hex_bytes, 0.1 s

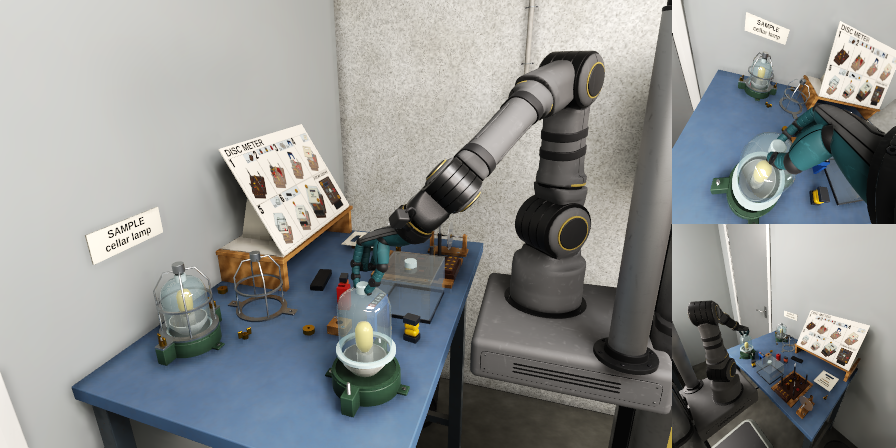R 23 341 660, -33 91 -23, -58 0 81, 9, tips 13 24 104, 13 53 105, 6 38 53. Base. Camera 532, -2 33 94, 100 6 0

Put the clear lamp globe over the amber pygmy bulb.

803806807811803808FFF800800800800800800800800800800800800
